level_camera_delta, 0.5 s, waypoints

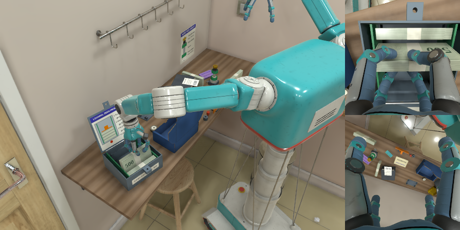R 353 476 1169, 0 100 0, -82 0 -57, 126, tips 0 -73 123, 72 0 123, 0 72 123, -72 0 123. L -142 900 797, 16 97 -19, -6 -18 -98, 25, tips 0 20 122, 21 0 122, 0 -19 122, -19 0 123. Base. Camera 1011, 0 66 75, 100 0 0

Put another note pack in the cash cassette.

R500500500 L505539499498500502486t500475484i464502474m501535473r536502474 B500500500
